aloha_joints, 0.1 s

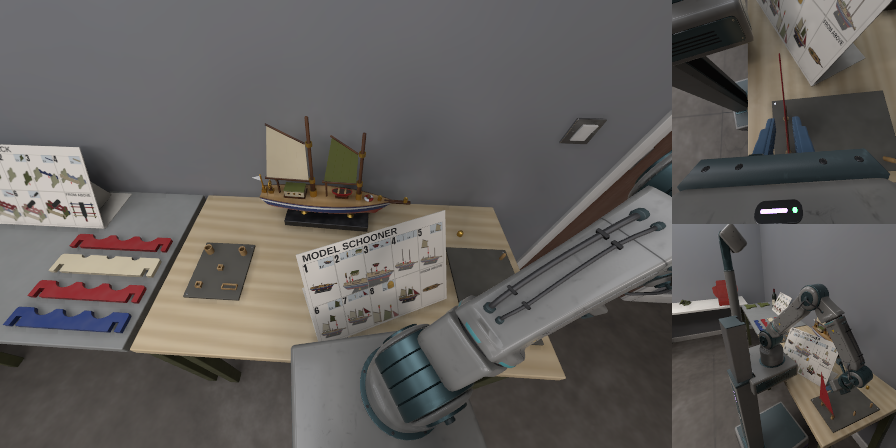R joints 73 38 -5 105 15 71 14, 191 -366 179, 7 56 -82, 98 -19 -4, 24. Torso joints 594. Base. Head -7 51. Camera -1 140 800, 62 -8 -78, -13 -99 0
[1.277, 0.667, -0.085, 1.834, 0.258, 1.234, 0.252, 0.22, 0.594, 0.000, 0.000, 0.000, -0.129, 0.889]

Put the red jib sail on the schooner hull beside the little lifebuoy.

[1.290, 0.673, -0.075, 1.883, 0.275, 1.177, 0.218, 0.22, 0.594, 0.000, 0.000, 0.000, -0.129, 0.887]
